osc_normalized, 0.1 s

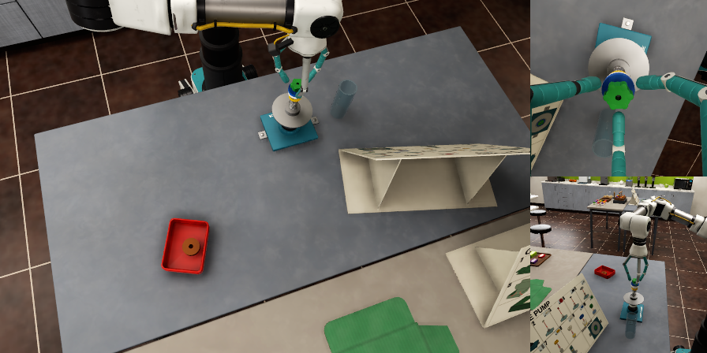R 488 23 1035, 0 0 -100, -92 39 0, 45, tips 0 -29 199, 26 15 199, -24 14 199. Base. Camera 934 -310 1791, -32 19 -93, 43 90 4

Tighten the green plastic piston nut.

[0.000, -0.002, 0.001, 0.000, -0.001, 0.324, 0.50, 0.000, 0.000, 0.000, 0.000, 0.000, 0.000, 0.000, 0.000, 0.000, 0.000, 0.000, 0.000]
